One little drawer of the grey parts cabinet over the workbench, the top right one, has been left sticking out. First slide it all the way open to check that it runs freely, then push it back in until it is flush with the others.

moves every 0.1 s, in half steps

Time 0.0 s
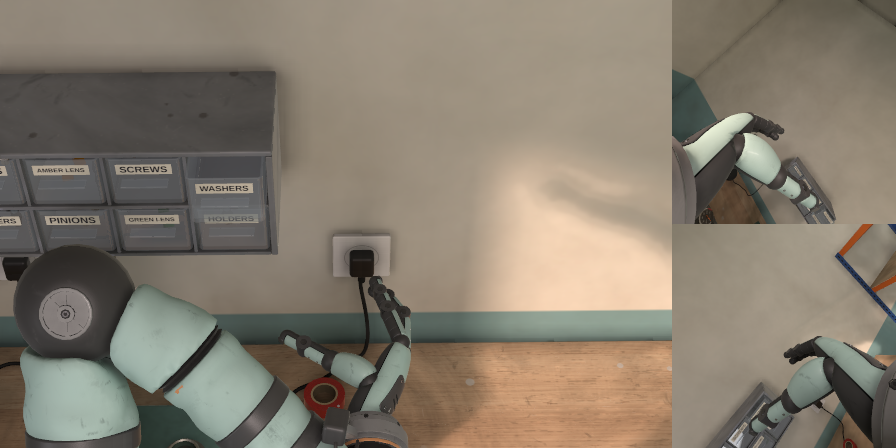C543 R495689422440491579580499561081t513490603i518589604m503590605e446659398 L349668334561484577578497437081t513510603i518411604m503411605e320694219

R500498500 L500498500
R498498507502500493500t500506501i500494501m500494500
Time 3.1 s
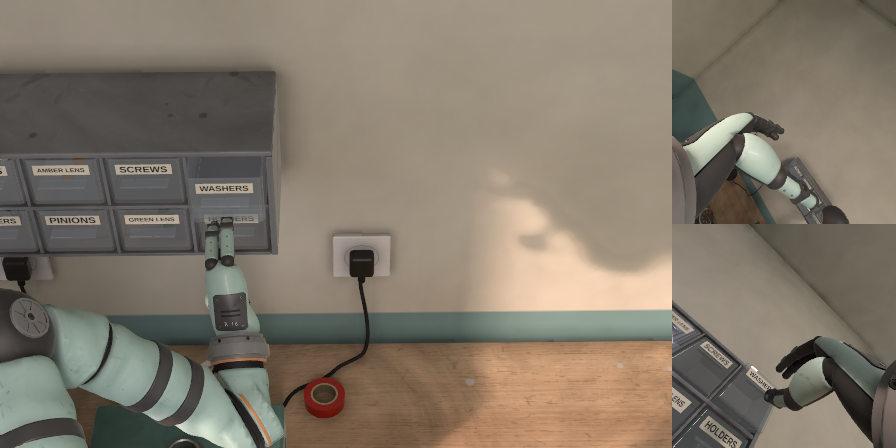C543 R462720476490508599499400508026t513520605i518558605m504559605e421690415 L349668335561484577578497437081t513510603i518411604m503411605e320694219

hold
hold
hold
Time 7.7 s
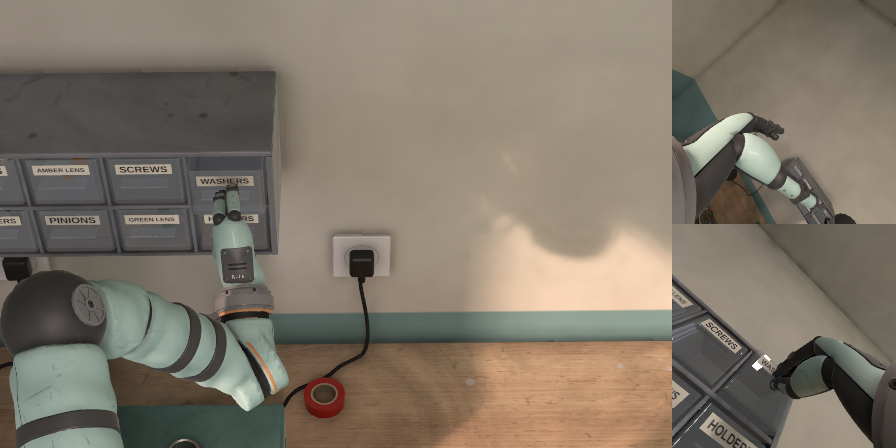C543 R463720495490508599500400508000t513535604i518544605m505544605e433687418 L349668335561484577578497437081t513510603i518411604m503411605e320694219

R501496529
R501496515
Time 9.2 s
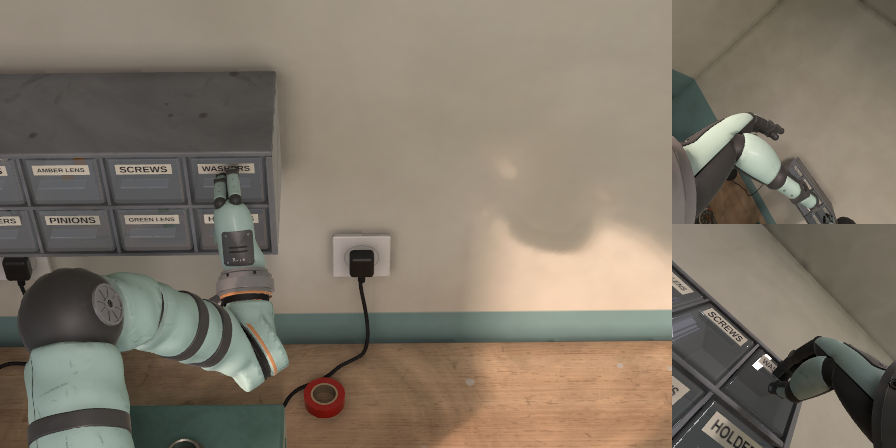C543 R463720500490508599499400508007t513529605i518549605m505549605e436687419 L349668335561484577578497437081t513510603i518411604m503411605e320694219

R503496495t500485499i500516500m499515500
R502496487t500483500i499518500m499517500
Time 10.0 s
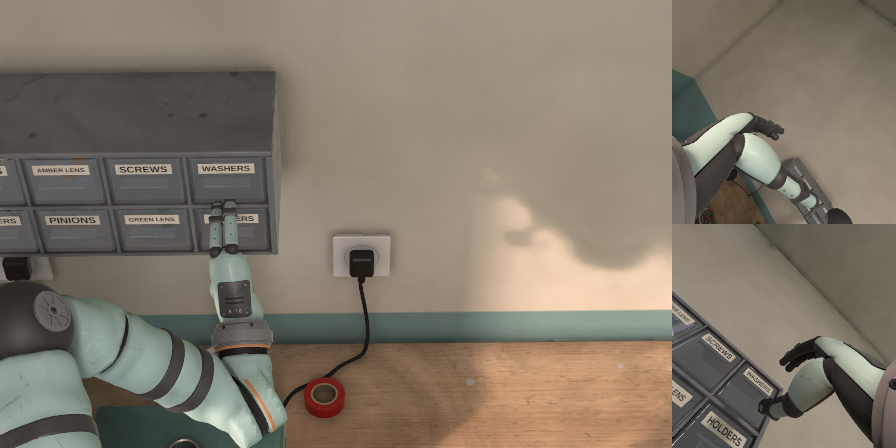C543 R463721479490509599499400509052t513507604i518572605m504572605e425688417 L349668334561484577578497437081t513510603i518411604m503411605e320694219

R501516420
R502516441
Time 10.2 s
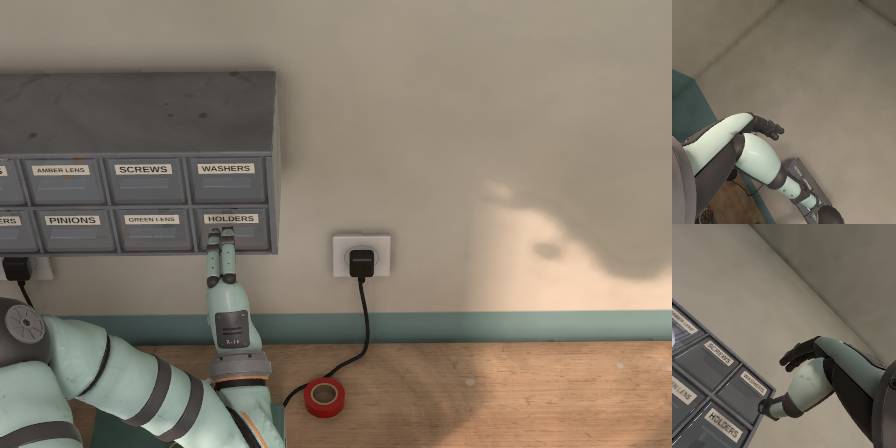C543 R463723472490509599499400509052t513507604i518572605m504572605e420694416 L349668334561484577578497437081t513510603i518411604m503411605e320694219

R503512463
R503504482
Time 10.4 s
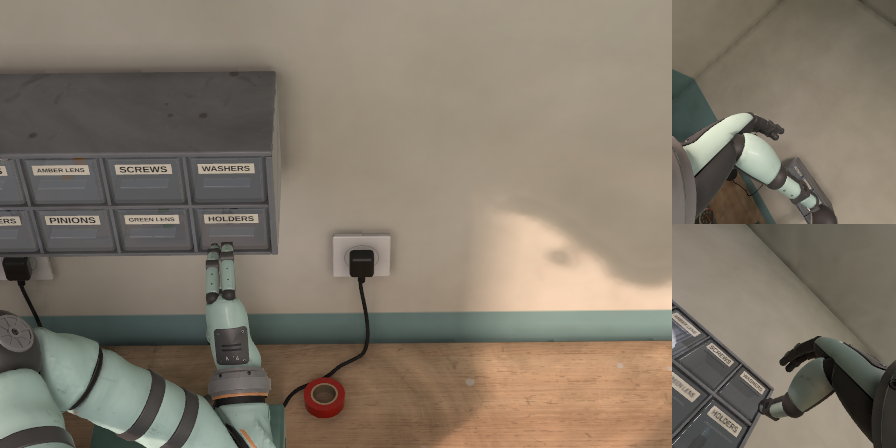C543 R463725468490509599499400509052t513507604i518572605m504572605e417698416 L349668334561484577578497437081t513510603i518411604m503411605e320694219

hold
hold
hold
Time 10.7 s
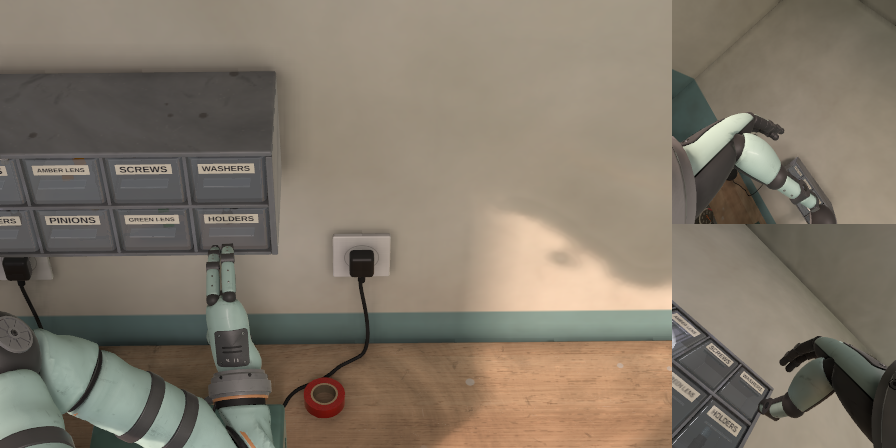C543 R463725468490508599499400508052t513507604i518572605m504572605e416698416 L349668334561484577578497437081t513510603i518411604m503411605e320694219

R501498497
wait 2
R500500500
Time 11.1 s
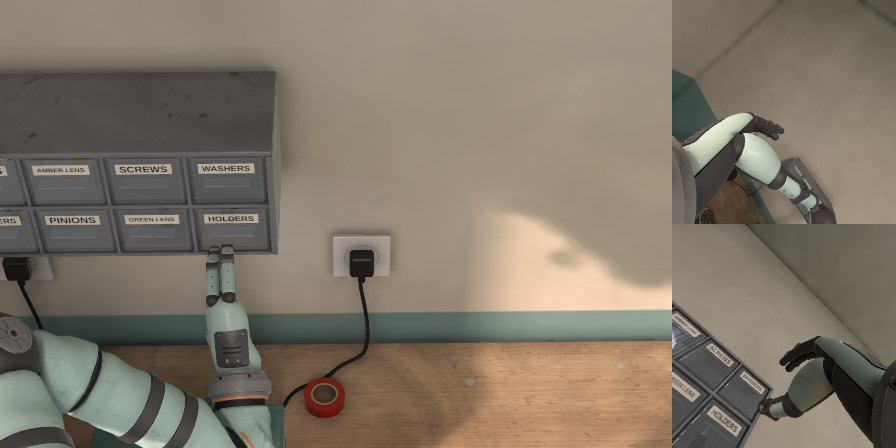C543 R463725468490508599499400508052t513507604i518572605m504572605e416699416 L349668334561484577578497437081t513510603i518411604m503411605e320694219

hold
hold
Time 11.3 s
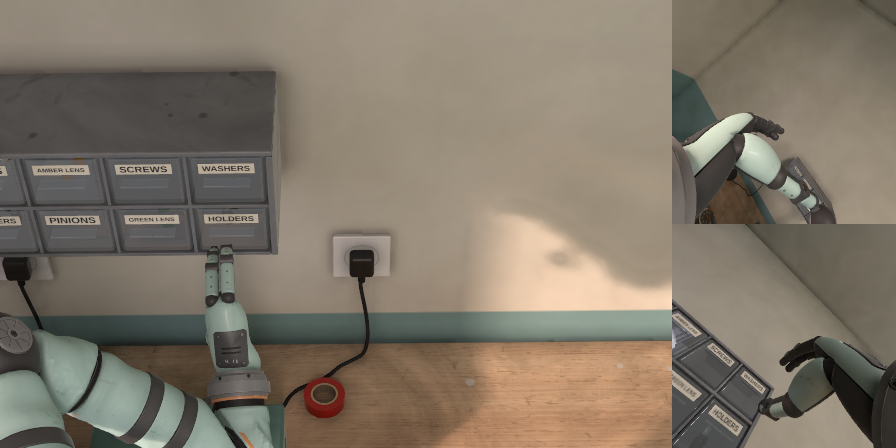C543 R463725468490508599499400508052t513507604i518572605m504572605e416699416 L349668334561484577578497437081t513510603i518411604m503411605e320694219

hold
hold
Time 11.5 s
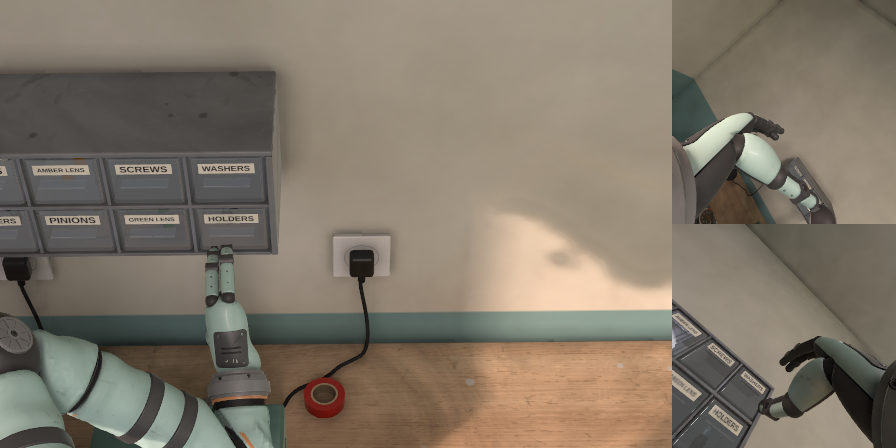C543 R463725468490508599499400508052t513507604i518572605m504572605e416699416 L349668335561484577578497437081t513510603i518411604m503411605e320694219

hold
hold
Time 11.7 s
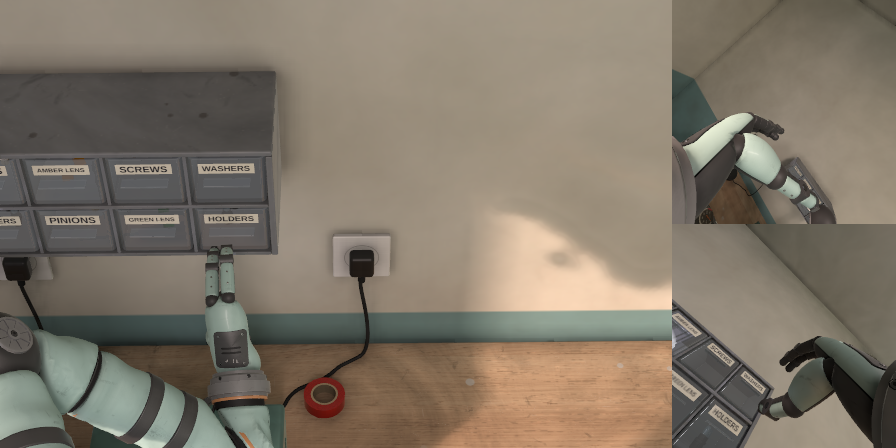C543 R463725468490508599499400508052t513507604i518572605m504572605e416699416 L349668334561484577578497437081t513510603i518411604m503411605e320694219

hold
hold
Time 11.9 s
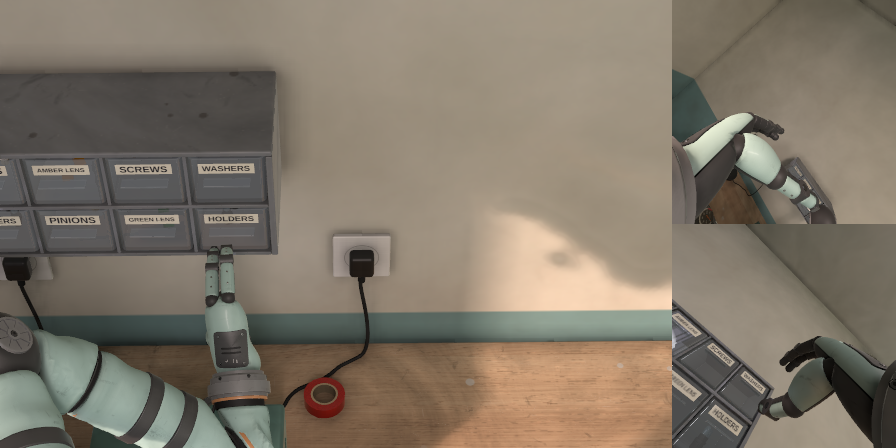C543 R463725468490508599499400508052t513507604i518572605m504572605e416699416 L349668334561484577578497437081t513510603i518411604m503411605e320694219

done
